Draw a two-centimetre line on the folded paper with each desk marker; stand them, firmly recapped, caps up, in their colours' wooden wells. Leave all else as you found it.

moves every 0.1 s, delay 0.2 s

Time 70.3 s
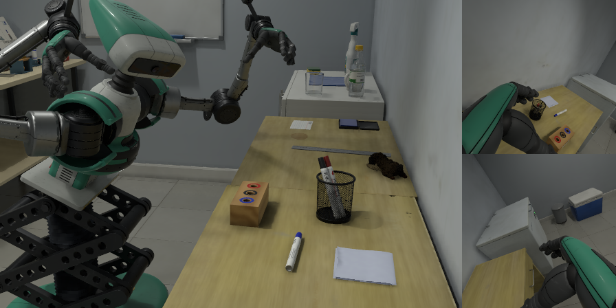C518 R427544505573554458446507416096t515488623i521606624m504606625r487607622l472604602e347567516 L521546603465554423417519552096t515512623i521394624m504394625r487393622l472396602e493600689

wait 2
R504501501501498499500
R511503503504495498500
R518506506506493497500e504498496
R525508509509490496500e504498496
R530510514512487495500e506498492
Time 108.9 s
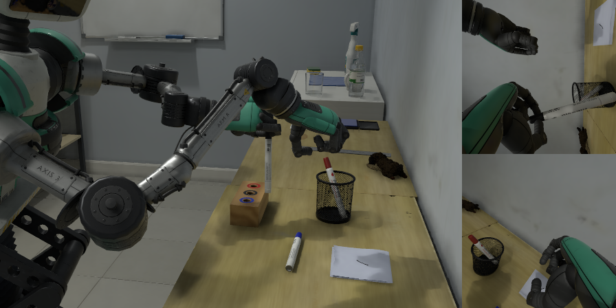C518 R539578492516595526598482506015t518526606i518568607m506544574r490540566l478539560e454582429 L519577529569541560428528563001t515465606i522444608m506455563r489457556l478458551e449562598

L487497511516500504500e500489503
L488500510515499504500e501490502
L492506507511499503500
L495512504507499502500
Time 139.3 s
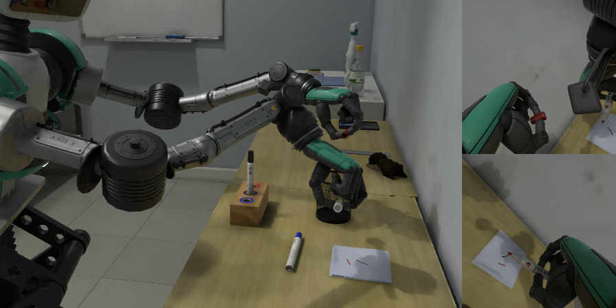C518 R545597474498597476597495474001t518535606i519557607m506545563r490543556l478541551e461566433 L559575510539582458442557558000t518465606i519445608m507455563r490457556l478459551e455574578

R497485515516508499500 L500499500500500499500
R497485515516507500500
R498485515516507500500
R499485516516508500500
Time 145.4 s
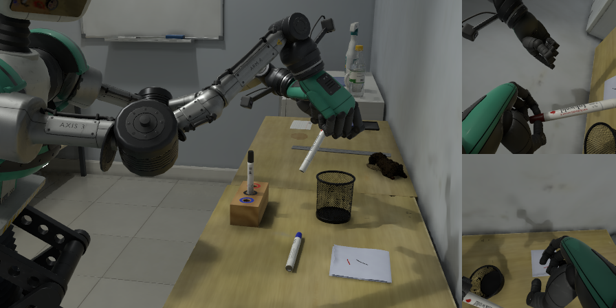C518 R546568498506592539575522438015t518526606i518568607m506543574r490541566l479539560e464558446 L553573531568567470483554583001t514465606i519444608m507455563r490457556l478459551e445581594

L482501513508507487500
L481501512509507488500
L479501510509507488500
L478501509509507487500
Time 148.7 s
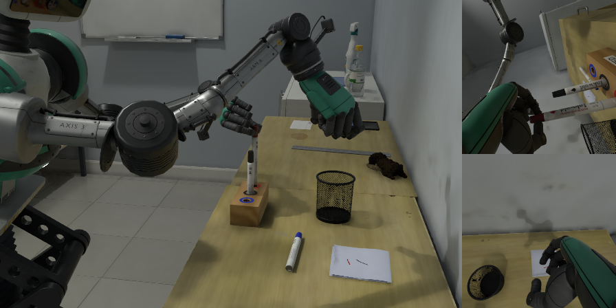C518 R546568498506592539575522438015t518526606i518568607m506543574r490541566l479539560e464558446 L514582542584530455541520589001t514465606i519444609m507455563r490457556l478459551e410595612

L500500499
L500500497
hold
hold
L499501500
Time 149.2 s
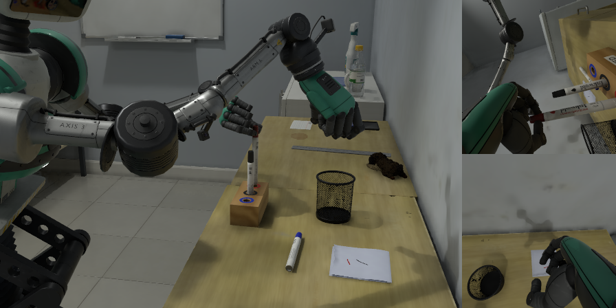C518 R546568498506592539575522438015t518526606i518568607m506543574r490541566l479539560e464558446 L514582542584530455541520589001t514465606i519444609m507455563r490457556l478459551e411595612

L499503500
L500504500
L500504500
L500504500
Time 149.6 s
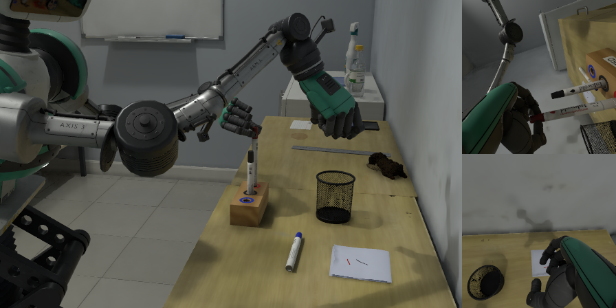C518 R546568498506592539575522438015t518526606i518568607m506543574r490541566l479539560e464558446 L514583542584530455541520589001t514465606i519444609m507455563r490457556l478459551e410595612

L500504500
L500504500
hold
hold
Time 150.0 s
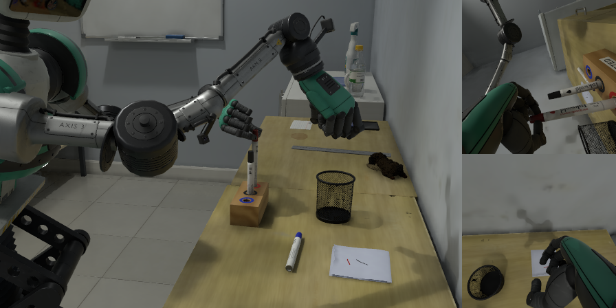C518 R546568498506592539575522438015t518526606i518568607m506543574r490541566l479539560e464558446 L514585542584530455541520589001t514465606i519444609m507455563r490457556l478459551e410596611

hold
L499507501499500499500
L500514502497500499500
L500517502e494507495
L500517501499500500500e495505497
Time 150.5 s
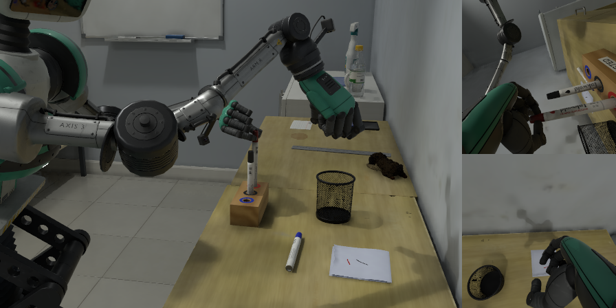C518 R546568498506592539575522438015t518526606i518568607m506543574r490541566l479539560e464558446 L514587542584529454541521589001t514465606i519444609m507455563r490457556l478459551e408598610

L500513500e496504497
L500510500t501496498i501506496e498503497
Lt500499500i500502499
Lt500501500i500499500
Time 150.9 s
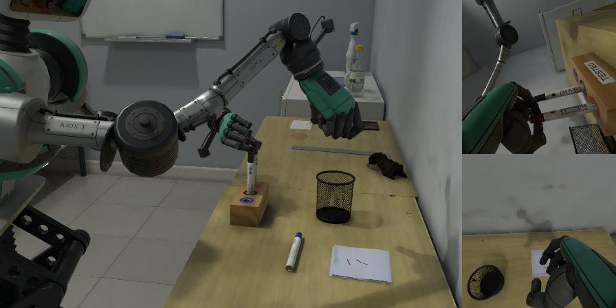C518 R546568498506592539575522438015t518526606i518568607m506543574r490541566l479539560e464558446 L514593542584528454541523588001t514465606i519444609m507455563r490457556l478459551e407600609

Li500499500
Lt500502500i500499500
Lt500503500i500498499
Lt500506500i499493499m500500502r500501501l500501501
Lt502505500m500501506r500500503l501502503
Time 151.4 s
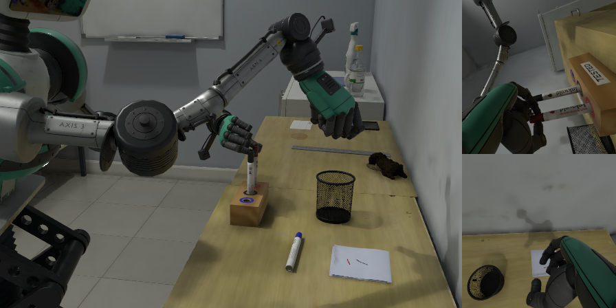C518 R546568498506592539575522438015t518526606i518568607m506543574r490541566l479539560e464558446 L514594542584528454541523588004t514467606i519442609m507455563r490457556l478459551e407600609

Lt503502500i499496500m500502507r500502506l500502505
Lt503498500m500501507r500501504
L498499501t502499500i500499500m500500505r500503504
L490496506m500499504r500502503l501500502
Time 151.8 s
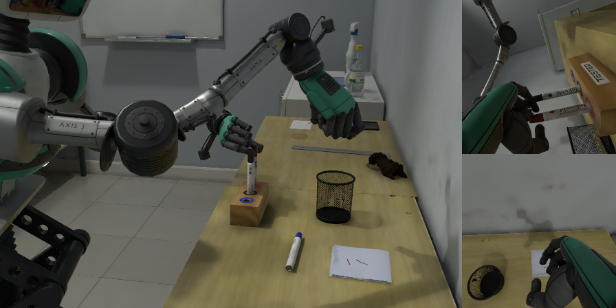C518 R546568498506592539575522438015t518526606i518568607m506543574r490541566l479539560e464558446 L514594542584528454541523588011t516472606i518435608m507457569r490458560l478461555e407600609

R499501499 L482493510t501503500i500497499r500501503
R496507497498497499500 L482488507498499501500t500503500r500500502l501500502
R492516495495494499500e498510486 L487483501497497503500r500500502l500500502
R489527492491490499500 L497478493496496504500r500500502
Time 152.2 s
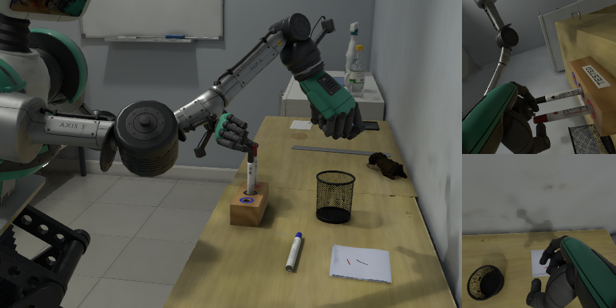C518 R546569498506592539576522438015t518526606i518568607m506543574r490541566l479539560e464559445 L509592545584528454541523588012t517472606i518433608m507456574r490460564l479461557e401599612

R486535489489487499500 L506476488495495505500
R484540488489487498500 L509475485495495506500l500500501e515489506
R482543488489487498500 L509474485495495506500e516487507
R481545489488487499500 L508474486495495505500e516487505
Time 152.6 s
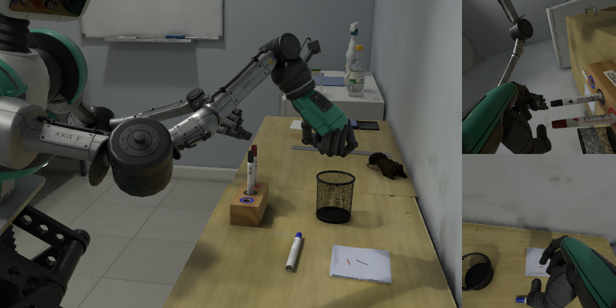C518 R541582493502596527585512449015t518526606i518568607m506543574r490541566l479539560e461567436 L509583542585531458533531589014t517474606i518432607m507456574r490460566l479461559e404595614

R482546489488487499500 L508475486494494505500e515487504
R483546489489487499500 L507477487495495505500e515487504
R484545490491489500500 L506479488496496504500e515488503
R487536492493492500500 L505483490496496503500e513490502
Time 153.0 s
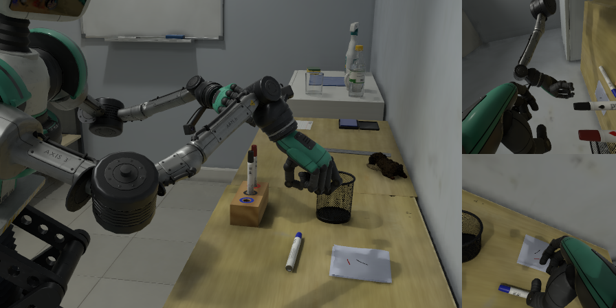C518 R533602488501600510594502465015t518526606i518568607m506543574r490541566l479539560e455576426 L513572536586535462523541588014t517474606i518432607m507456574r490460566l478461560e411589616

R491525495495494499500 L504488493497497502500
R495513498497496500500 L502494497
hold
R499499500500500500500
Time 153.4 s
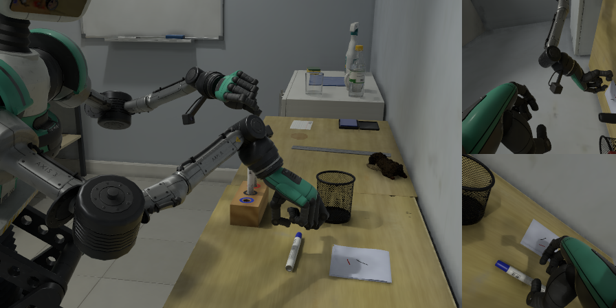C518 R528616485501600500597499476015t518526606i518568607m506543574r490541566l479539560e452581422 L515566532586537464517545587014t517474606i518432607m507456574r490460566l478461560e415586617

hold
hold
R501509499
R501518499 L500500500500500501500
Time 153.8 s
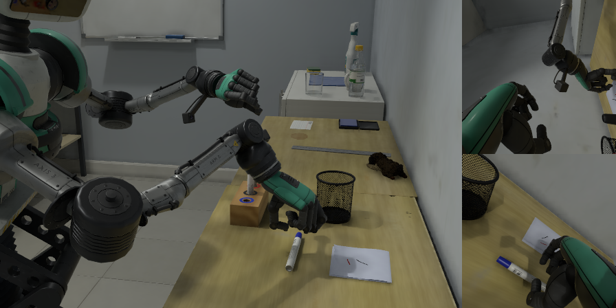C518 R528616485501600500597499476015t518526606i518568607m506543574r490541566l479539560e452581422 L515566532586537464517546587014t517474606i518432607m507456574r490460566l478461560e415586617

R500520500
R500516500
R500515500
R500513499
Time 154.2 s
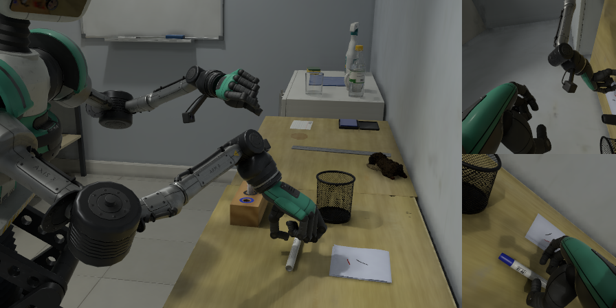C518 R528623485501600500597499476015t518526606i518568607m506543574r490541566l479539560e450583423 L515566532585538464516546587014t517474606i518432607m507456574r490460566l478461560e415586617

R500508500
hold
R499500500
Rt500502501i500498501
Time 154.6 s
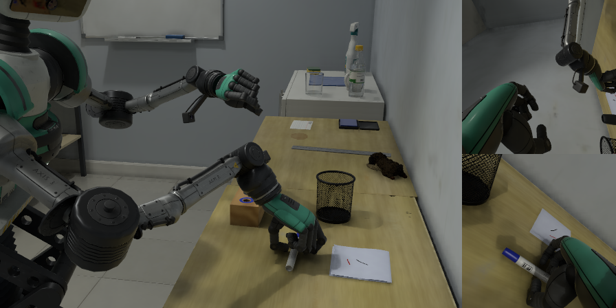C518 R529628485501600500597499476015t518526606i518568607m506543574r490541566l479539560e450585423 L515566532585538464516546587014t517474606i518432607m507456574r490460566l478461560e415586617

Rt500505501i500496501
Ri500495500
Ri501495500
Rt500502500i501495500
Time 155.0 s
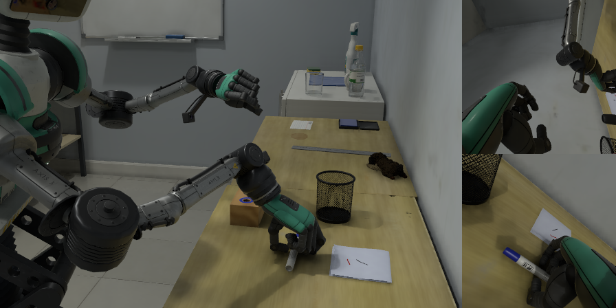C518 R528628485501600500597499476011t518528607i518565608m506543574r490541566l479539560e450585423 L515566532585538464516546587014t517474606i518432607m507456574r490460566l478461560e415586617

Ri501495500
Rt500502500i500495500
Rt500503500i500495500
Rt500501499i500499499
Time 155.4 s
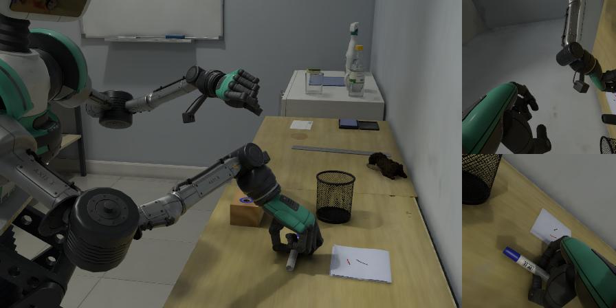C518 R528628485501600500597499476005t518531607i519559608m506543574r490541566l479539560e450585423 L515566532585538464516546587014t517474606i518432607m507456574r490460566l478461560e415586617

Rt501508495i502492495m500500499r500500499l500500499
Rt502516490i503485489m500500497r500500497l501500497
Rt503521487i504480486
R500497500m500500497r500500497
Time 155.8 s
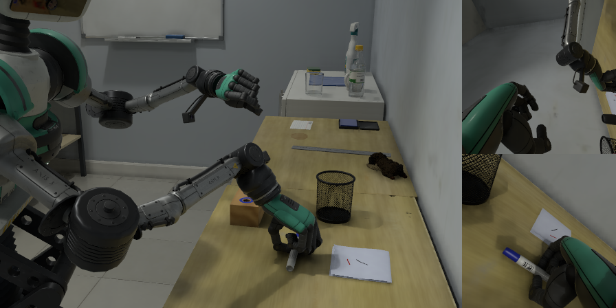C518 R528628485501600500597499476002t518533606i519557607m506543573r490541565l478539559e450585423 L515566532585538464516546587014t517474606i518432607m507456574r490460566l478461560e415586617

R500486500t503520489i503480487m500500497r500500497l501500497e504492499
R500473500m500500497 L501499499
R500465499501500499500m500500497r500500497 L506498497498498502500
R500464497503500499500i504479486m500500497r500500497l500500498 L512497495496496504500
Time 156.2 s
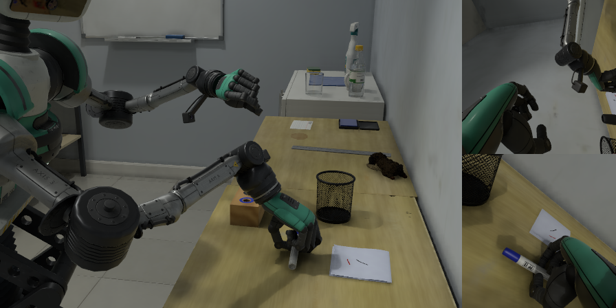C518 R528624485501600500597499476000t518535605i519557607m506543569r490541561l479539555e451582422 L515566532585538464516546587014t517474606i518432607m507456574r490460566l478461560e416586617

R502463496505500498500 L520496493494494507500
R502465497507500497500m500500497r499501497l500501498 L525495490492492509500
R502469499508500497500 L526496489490490510500
R503473502508500497500e501493494 L523497489490490511500
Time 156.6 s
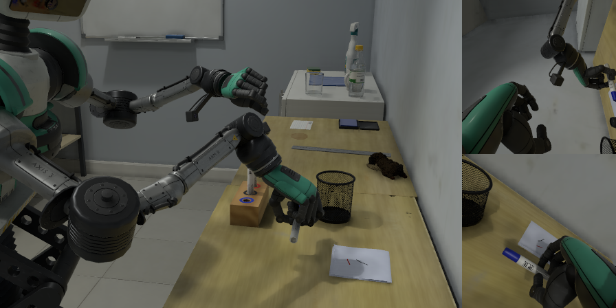C518 R529608484504600505597498476000t518535605i519557608m507543566r491540558l479539553e451579419 L522565530585542467507552585014t517474606i518432607m507456574r490460566l478461560e423585613

R504476505508501497500m500501498r500501499l500501499e502493497 L519500490490490511500
R504478508508501497500 L516502490490490511500
R504481512508500497500 L513505490491490511500
R504484515508500497500 L510507489491490511500
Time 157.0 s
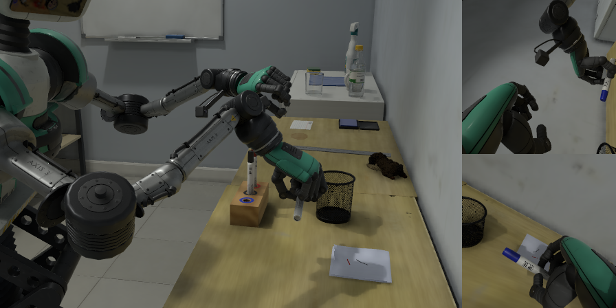C518 R530597485508598517597496475001t518535605i519557608m507544563r490542557l479541552e452576418 L531565525581551472486564576014t517474606i518432607m507456574r490460566l478461560e430590604

R505487518508500497500 L507509490490490511500
R505490521508500496500 L504511490490491510500
R506493523508500496500 L501512490491491510500
R506495524508500497500 L498513491492491510500
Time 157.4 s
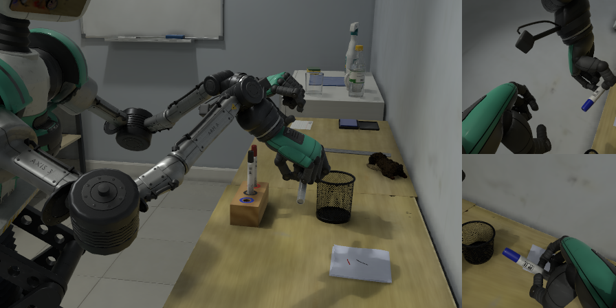C518 R532591493513595529597495475001t518535605i519557608m507544563r490542556l478541551e453577421 L535568521576561475465570562014t517474606i518432607m507456574r490460566l478461560e432598592

R505497520506501498500 L497512493493493508500
R503499515504501498500 L497509495495495505500
R501500509502500499500 L498504497497497503500
L498501499
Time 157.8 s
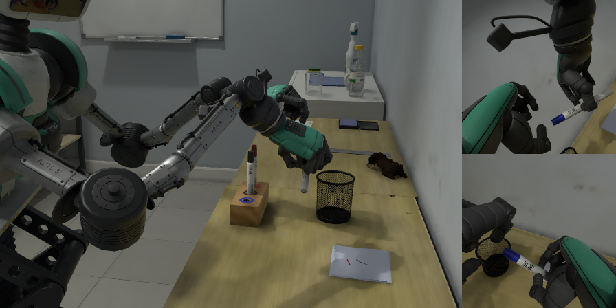C518 R535589502516591538596494474001t518535605i519557608m507544563r490542556l478541551e455578426 L534574517570567475449571549014t517474606i518432607m507456574r490460566l478461560e430604583

hold
hold
L503503498503496497500
R500499500 L506507496506492494500
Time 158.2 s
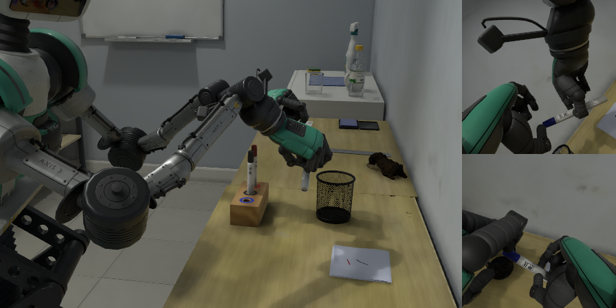C518 R535589504517591539596493474001t518535605i519557608m507544563r490542556l478541551e455578427 L533575517569568475447570547014t517474606i518432607m507456574r490460566l478461560e430605582

Ri505479485m500501500r500501499l500501500 L508510494506490493500
L510511495505491494500
L512512496504494496500e500503489
L513512497e505497501
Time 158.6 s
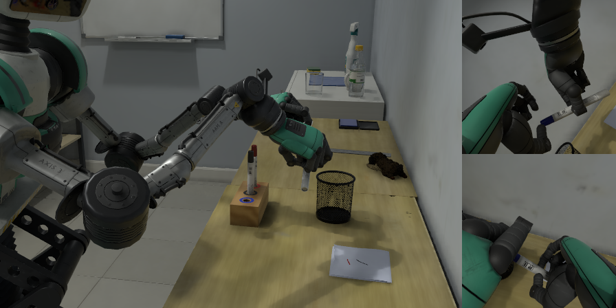C518 R535589504517591539596493474001t518535605i519557608m507545563r490542556l478541551e455578427 L537578516576564488447571546014t517474606i518432607m507456574r490460566l478461560e428608574

L509507499e504496504
Le502498502
hold
Lt500497500i500502500
